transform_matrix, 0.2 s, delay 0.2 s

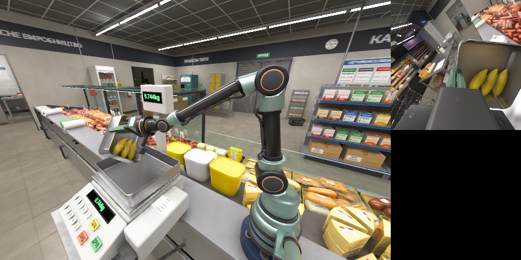R 559 185 1247, 93 31 -21, 8 -72 -69, 2. Camera 34 384 1422, 54 -76 -35, -81 -58 0
matrix: 0.362 0.082 0.929 0.559 -0.626 -0.717 0.307 0.185 0.691 -0.692 -0.208 1.247; gripper: 0.002

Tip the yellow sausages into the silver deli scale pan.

matrix: 0.161 0.262 0.951 0.557 -0.683 -0.667 0.300 0.176 0.713 -0.698 0.071 1.232; gripper: 0.000
